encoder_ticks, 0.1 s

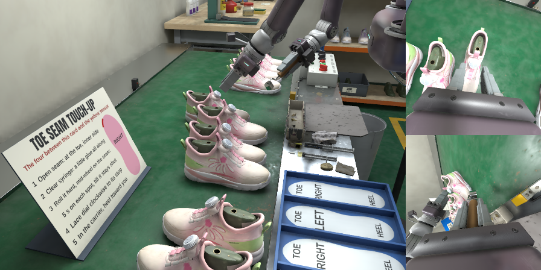R joints 37 35 71 67 -94 -53 -82, 411 -233 127, 50 63 -60, -37 -47 -80, 22. L joints -33 41 66 40 -80 28 -60, 545 -8 128, 59 16 -79, 25 -97 0, 36. Torso joints 852. Base. Camera 149 1017 512, 38 -81 -46, -91 -42 0
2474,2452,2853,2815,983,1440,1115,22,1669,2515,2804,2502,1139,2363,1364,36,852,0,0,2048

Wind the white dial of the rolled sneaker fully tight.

2473,2447,2856,2818,986,1439,1112,12,1669,2516,2803,2502,1139,2363,1363,36,852,0,0,2048
